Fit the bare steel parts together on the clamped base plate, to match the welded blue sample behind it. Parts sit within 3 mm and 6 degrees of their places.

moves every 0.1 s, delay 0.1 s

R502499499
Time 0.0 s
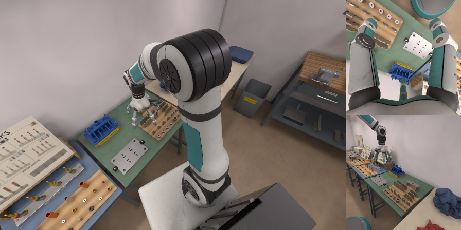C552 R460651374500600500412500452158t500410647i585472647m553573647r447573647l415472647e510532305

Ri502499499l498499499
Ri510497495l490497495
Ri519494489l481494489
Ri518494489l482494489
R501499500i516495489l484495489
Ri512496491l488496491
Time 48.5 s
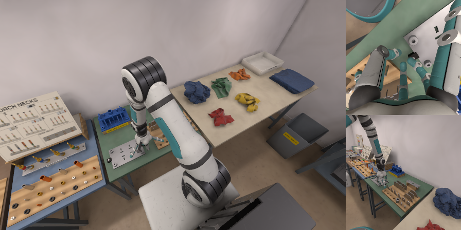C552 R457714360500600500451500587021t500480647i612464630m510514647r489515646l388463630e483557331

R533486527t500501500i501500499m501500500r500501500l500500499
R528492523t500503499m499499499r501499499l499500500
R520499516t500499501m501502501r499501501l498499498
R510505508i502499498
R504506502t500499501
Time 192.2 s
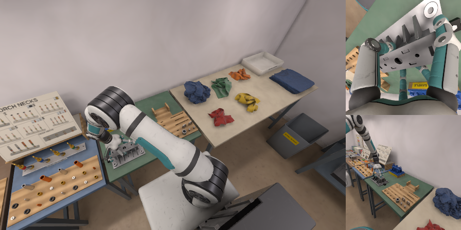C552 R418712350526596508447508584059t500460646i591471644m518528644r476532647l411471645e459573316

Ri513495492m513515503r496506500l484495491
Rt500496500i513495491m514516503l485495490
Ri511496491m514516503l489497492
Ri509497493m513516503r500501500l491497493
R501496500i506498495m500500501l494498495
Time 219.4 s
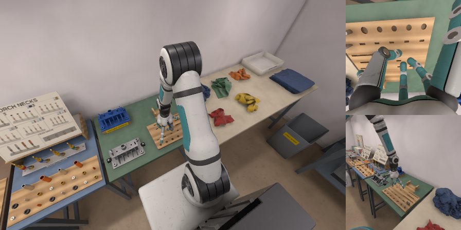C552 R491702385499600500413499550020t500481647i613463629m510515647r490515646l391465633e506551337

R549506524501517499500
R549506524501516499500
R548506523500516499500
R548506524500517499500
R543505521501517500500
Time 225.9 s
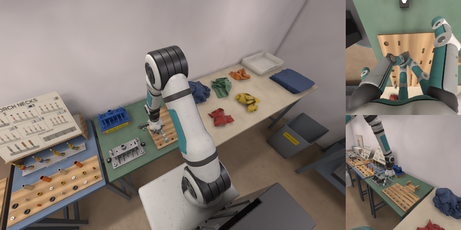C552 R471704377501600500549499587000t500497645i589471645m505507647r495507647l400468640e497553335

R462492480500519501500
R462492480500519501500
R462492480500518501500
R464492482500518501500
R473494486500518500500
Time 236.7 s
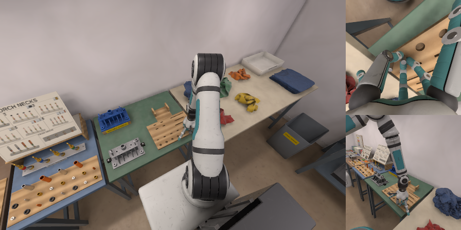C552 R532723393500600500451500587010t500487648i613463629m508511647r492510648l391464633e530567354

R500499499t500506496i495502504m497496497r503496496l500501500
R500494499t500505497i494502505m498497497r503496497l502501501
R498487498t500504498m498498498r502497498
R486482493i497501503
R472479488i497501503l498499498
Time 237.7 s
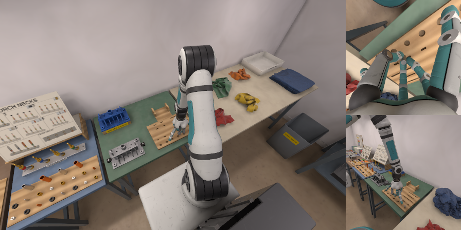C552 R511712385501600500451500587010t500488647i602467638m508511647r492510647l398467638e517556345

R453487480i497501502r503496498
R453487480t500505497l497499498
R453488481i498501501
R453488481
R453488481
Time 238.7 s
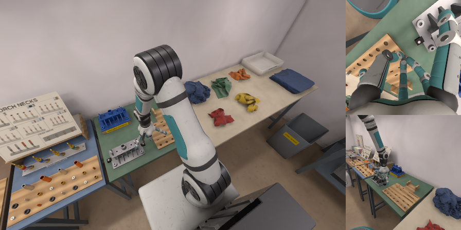C552 R460700364501600500451500587009t500488647i598468640m508511647r493510647l395466636e491548325

R454488481
R454487481
R453488481
R453490481
R454494481
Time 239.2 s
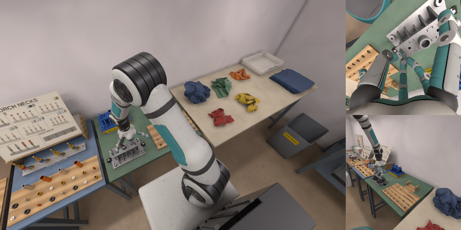C552 R434693354501600500451500587009t500488647i598468640m508511647r493510647l395466636e482549316

R456504482
R461514483
R474522489
R487524494
R496519497
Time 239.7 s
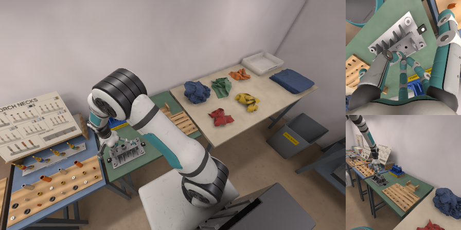C552 R412698345501600500451501587009t500488647i598468640m508511647r493510647l395466636e470557313

R500512499
R502505500m497496497l501500500
hold
Rt500504498l501500501
Rl504502503
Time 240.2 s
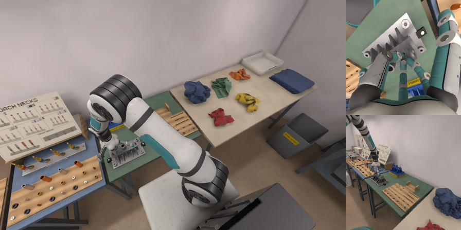C552 R411704344501600500451501587009t500488647i598468640m508511646r492510647l397466637e466562314

R501499499
Rm497497498l501500501
Rl501500500
hold
Rl499500499
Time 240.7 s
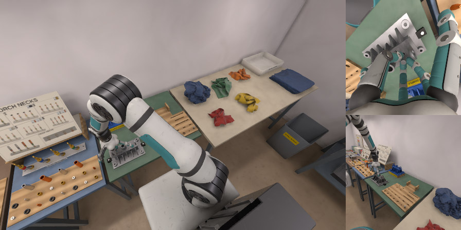C552 R411704344500600500451500587009t500488647i598468640m508511646r492510647l399467639e466562314

Rl502501501
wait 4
R502498500
hold
R502499500
hold
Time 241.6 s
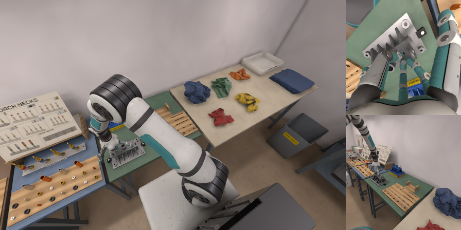C552 R411704344500600500451500587009t500488647i598468640m508511646r492510647l402468640e466561314

hold
R502502500
R503504500
R502506500
R501506500
R501505500
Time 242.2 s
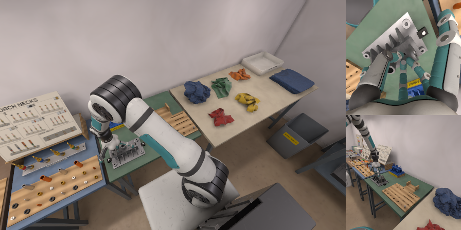C552 R411706345500600500451500587009t500488647i598468640m508511646r492510647l402468640e466563315

R502504499
hold
hold
R501500500
hold
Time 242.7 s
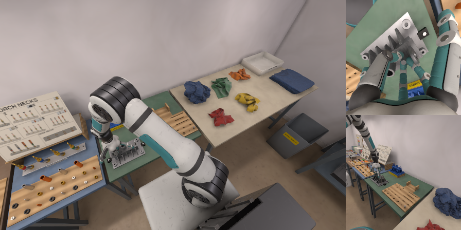C552 R411708345500600500451500587009t500488647i598468640m508511646r493510647l402468640e465564315

hold
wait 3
Rt500502499m499498499r501498499
Rt500501500m500499500r500499500
Rt500499500m500501500r500501500
Rm500501500r499501500
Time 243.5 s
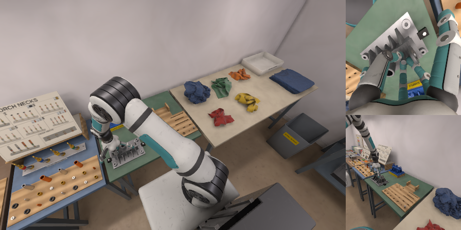C552 R411708345500600500451500587011t500487647i598468640m508511647r492510647l402468640e465564315

Rt500499500m501501500r499501500
Rt500498500m501501500r499502500
Rt500494500i501500499m503505500r496505500l499500499
Rt500493500i508497495m504505500r496506500l492497495
Rt500493500i510497493m504506500r496506500l490497493
Ri510496492l489496492
R501496499i507498494m502503500l493498494
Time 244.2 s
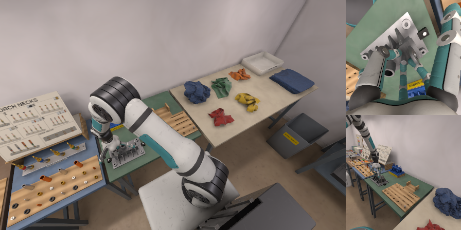C552 R411708345500600500451500587024t500480646i606466635m512517646r488516646l394466635e465564315

R501490499t500499500i506498495m500501500l494498495
R503479500t500504499i502499499m498498499r502498499l499499499
R507467502t500505498i495501504m498496498r503497498l504501503
R516463506t500501501i500500499m500499501r501499501l499500499
R530469512t500499500i501500499m501500500r500500501l498500498
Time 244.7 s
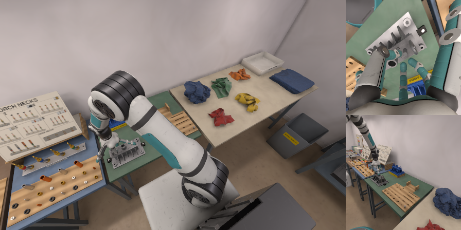C552 R413698345500600500451500587021t500482645i609464632m511516645r489515645l391464632e469558314

R542481517t500502499i499501501m499499499r501498499l502501501
R548492519t500499500i502499498m499499500r499500500l498499498
R550501519t500499501m500500501r499500500l498499498
R549505519r499501501
R549507519m500500501
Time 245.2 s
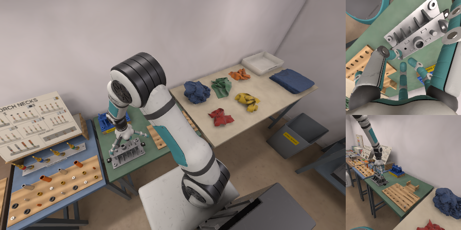C552 R436692355500600500451500587022t500481646i612463630m512516646r489515646l388464630e482548316

R549508519
R550508519
R550508519
R550508519501501500500
R549508519
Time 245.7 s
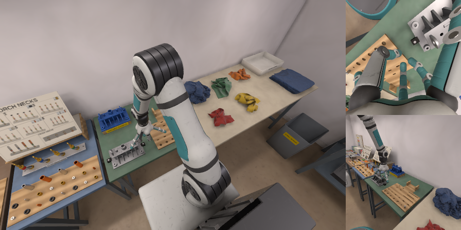C552 R462697365500600500451500587023t500481646i612463629m512516647r488516647l387463629e493547324

R549507519
R549507519
R550508519
R550508519
R549508519
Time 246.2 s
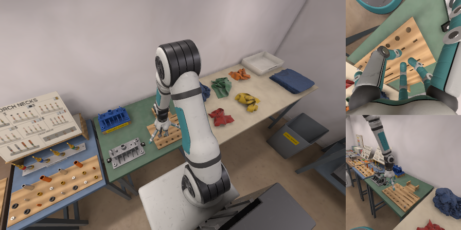C552 R488702376499600500451500587023t500481646i612463629m512516647r488516647l387463629e504548333

R549508520
R549508519
R549508519
R549508519
R549508520
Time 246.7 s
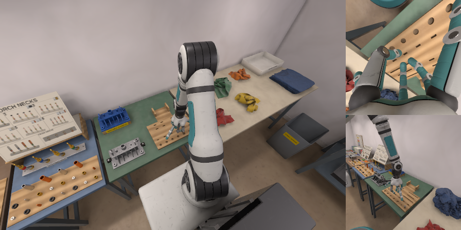C552 R514707386499600500451500587023t500481646i612463629m512516647r488516647l387463629e518552341

R548508519
R546508518
R541510516
R532512513
R521512508
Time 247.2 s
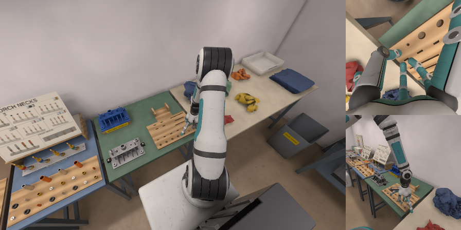C552 R537712397499600500451500587023t500481646i612463629m512516647r488516647l387463629e532559348

R510510503
R503507500
hold
hold
hold
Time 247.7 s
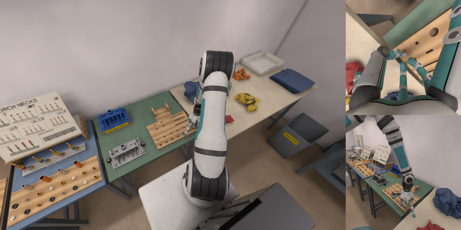C552 R542716398500600500451500587023t500481646i612463629m512516647r488516647l387463629e536563351

hold
hold
R499500498
hold
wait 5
R499502500
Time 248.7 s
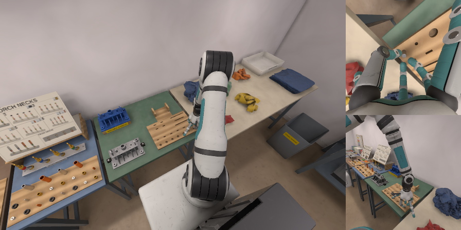C552 R541716398500600500451500587023t500481646i612463629m512516647r488516647l387463629e536563351

R499506501
R499511500
R500513499
R500512499500499500500
R500509499
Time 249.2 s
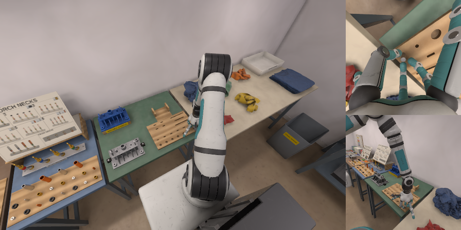C552 R541721398500600500451500587023t500481646i612463629m512516647r488516647l387463629e536567353

R500504499500500500500
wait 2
Rt500501500m499498500r501499500
Rt500505500m497496500r503496500
Rm497496500
Rt500505500m496495500r503496500
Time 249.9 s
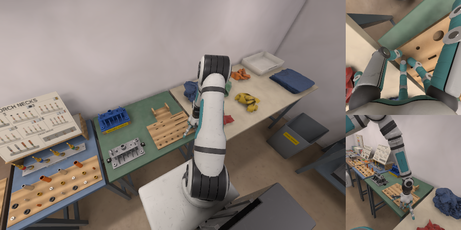C552 R541723398500600500451500587018t500483647i612463629m510514647r490514647l387463629e536569355

Rt500505500m496495500r503496500
Rt500505500m496495500r503496500
Rt500500499m499499499r504495500
Rt500503498i499501501m497496497r502497498l501500501
R501499499t500505496i497501503m496495496r503497496l504501504
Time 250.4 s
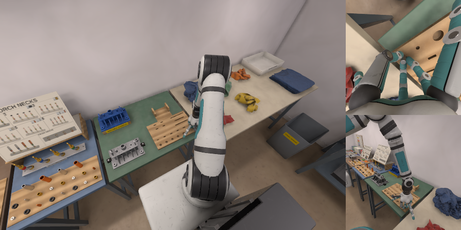C552 R541723398500600500451500587010t500486647i612463629m508510648r492510648l387463629e536568355

R501494499t500505498i496501503m497497498r501499497l505502504
R498487498i496501504l506502505
R486482494i496502504r502498498l506502505
R471480489i496502503
R460482484i494502505m498496498l504502503
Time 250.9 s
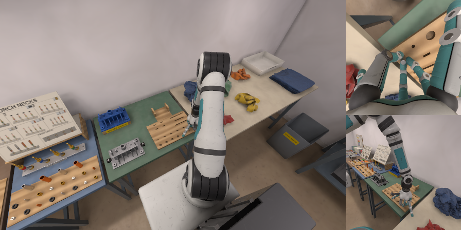C552 R537718397500600500451500587009t500487647i608465634m507510647r492511646l394466635e534565352

R455485482
R453486481
R452486481i497501502r502497499l502500501
R453487481t500505497m497496497l502500502
R453487481l503501502
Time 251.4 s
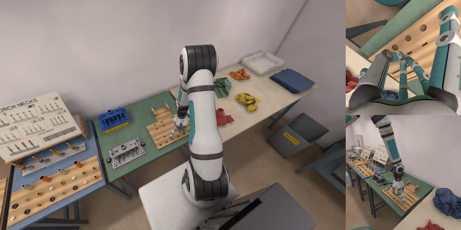C552 R512710387501600500451500587009t500487647i602467638m507510647r492511647l398467638e520556345

R453487481i497501501l503501502
R453487481t500504498i497501502r502496498
R453487481
R453486481
R454486481
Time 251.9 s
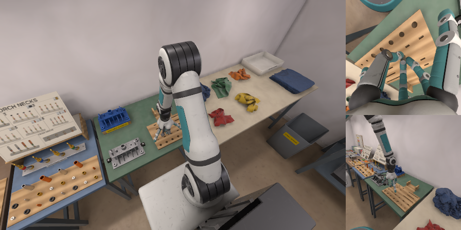C552 R487703377501600500451500587009t500487647i598468640m507510647r492510647l401468640e506550336

R454487481
R453487482
R453487482
R453486482
R454487482
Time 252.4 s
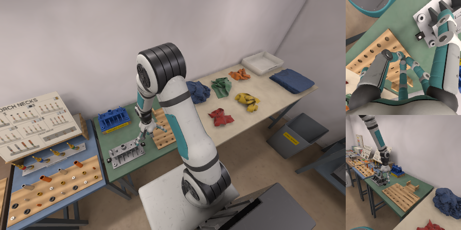C552 R461696367501600500451500587009t500487647i598468641m507510647r492510647l401468640e494547326

R454488481
R454490482
R456499483
R462510484
R476520490
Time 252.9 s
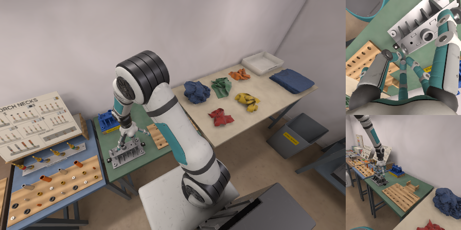C552 R436693358501600500451500587009t500487647i598468641m507510647r492510647l401468640e484548319

R490525496
R499521499
R502512500
R502505500
hold
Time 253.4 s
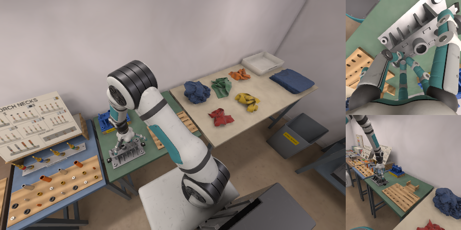C552 R431703356500600500451500587009t500487647i598468641m507510647r492510647l401468640e476556321

hold
hold
Rm498496498r503497498l501500501
hold
R503498500
hold
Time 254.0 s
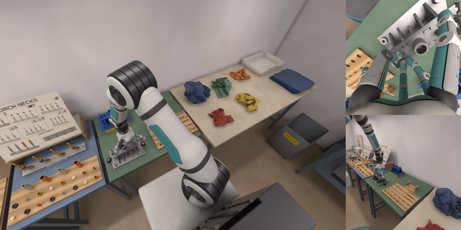C552 R431704356500600500451500587009t500487647i598468641m508510647r492510647l402468641e476556321

R502499500
hold
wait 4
R501502499
R500505499
R500506499
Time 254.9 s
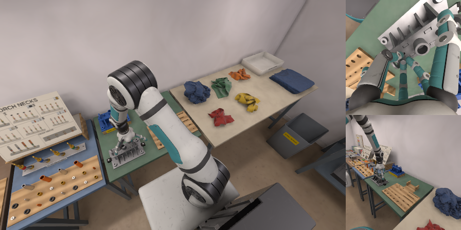C552 R432704356500600500451500587009t500487647i598468641m508510647r492510647l402468641e476556321

R501506499
R501506500
R501504500
hold
R501501499
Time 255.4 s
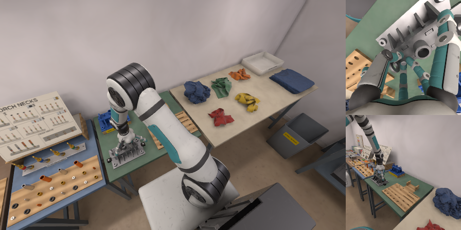C552 R431707356500600500451500587009t500488646i598468641m508510647r493511647l402468641e475559323

hold
hold
hold
R502501499
hold
hold
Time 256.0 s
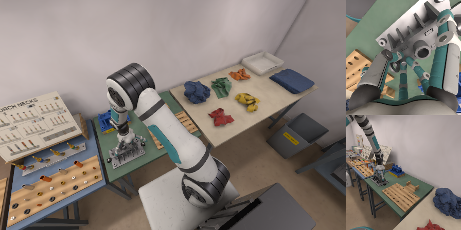C552 R431707356500600500451500587009t500488646i598468641m508510647r493511647l402468641e474559323

R502498499
R502494499
R501492500
R501491500
hold
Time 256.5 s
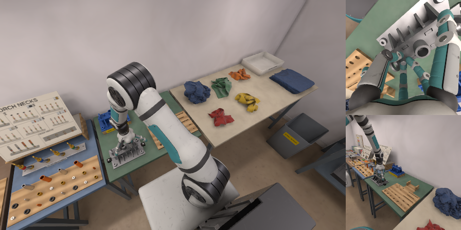C552 R431706356500600500451500587009t500487647i598468641m508510647r493511647l402468641e475557322

hold
Rm497497498r502496497l499500499
hold
hold
Rr502496498l501500500
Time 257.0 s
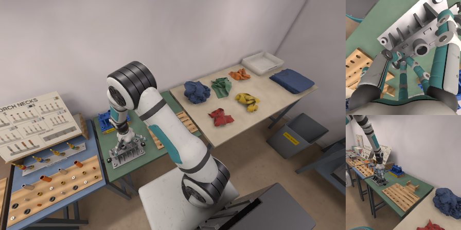C552 R431705356500600500451500587009t500488647i598468641m508510647r492511646l402468641e476557322

hold
hold
R501501500
R501504501
R501505501
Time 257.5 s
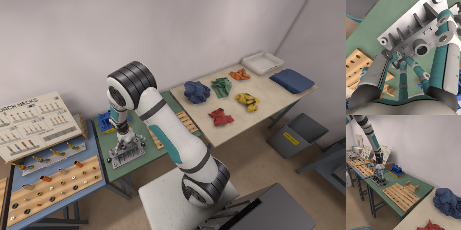C552 R431705356500600500451500587009t500488647i598468641m507510647r492511646l403468641e476557322

R500505500
R501505499
R501504499
hold
hold
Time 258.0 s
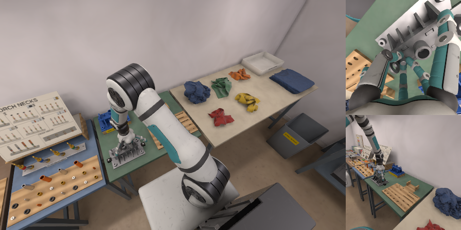C552 R431708356500600500451500587009t500487647i598468641m507510647r492510646l403468641e474559323

R502500500
hold
hold
Rt500504498m498498499r502497499
Rt500501500m499499500r501499500
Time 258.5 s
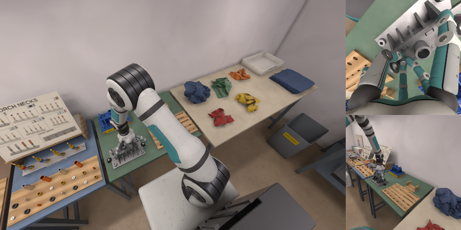C552 R431708356500600500451500587009t500487647i598468641m507509647r492510646l403468641e474559323

Rt500499500m500501500r500501500
Rm501501500
Rt500499500r499501500
Rt500499500m501502500r499501500
Rt500496500m502503500r497503500
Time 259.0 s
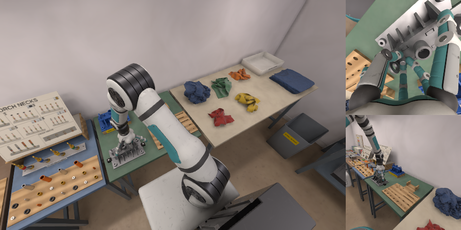C552 R431708356500600500451500587011t500486647i598468641m508510647r492511647l403468641e474559323

Rt500494500m504505500r496505500
Rt500494500m504505500r496505500
Rt500495500m503505501r497504500
R501498499m501502501
R501493499t500499500i515495488r501500500l484495488
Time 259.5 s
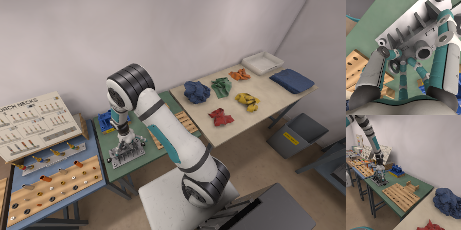C552 R431708356500600500451500587023t500480646i598468641m511515646r488516646l403468641e474559323

R501486500t500502499i514495489m499499499l485495489
R501474500t500505499i507498495m497497498r503497499l493498495
R504463500t500504499i498501502r502498499l502501502
R517460499t500499500i498501502m501501500r499501500l502501502
R531464499t500490501i502499498m506508501r494508501l498499498
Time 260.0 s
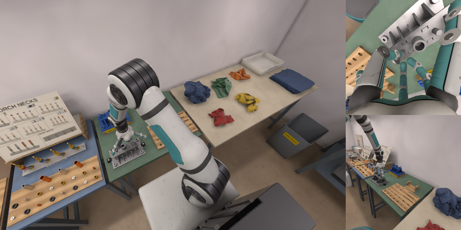C552 R432698356500600500451500587018t500483645i609465633m510514646r490515646l392465633e479553319

R543472500t500485501i505498495m509513501r491511501l495498496
R549480500t500488501m508511501r493510501l495498496
R551484500i503499497
R550484500
R547485499t500499500
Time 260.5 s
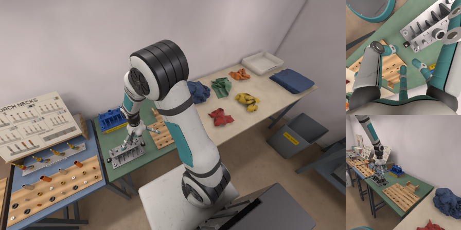C552 R453684356499600500451500587047t500468647i612463630m518526647r481526647l387463629e496539313

R541487499
R530491499
R519494500
R509497500
hold
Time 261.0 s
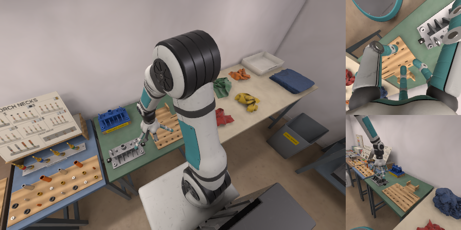C552 R471679356499600500451500587050t500467647i612463629m519527647r481527647l388463630e507534308

hold
hold
hold
hold
hold
